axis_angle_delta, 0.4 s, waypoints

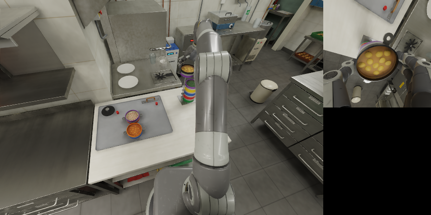R 796 -48 1185, 20 8 -98, 77 60 21, 104, tips 0 -65 176, 30 57 178, 0 62 178, -30 95 176. Base. Camera 17 156 1688, 64 -1 -77, -1 -100 0

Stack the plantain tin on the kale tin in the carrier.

position: 2.5 -6.2 -0.2; rotation: -0.20 -0.46 0.86 0.5; gripper: 8.9; thumb: 0.0 3.6 -0.4; index: 0.0 -2.7 -0.3; middle: 0.0 -2.8 -0.2; ring: 0.0 0.0 0.0
base: 0.0 0.0 0.0
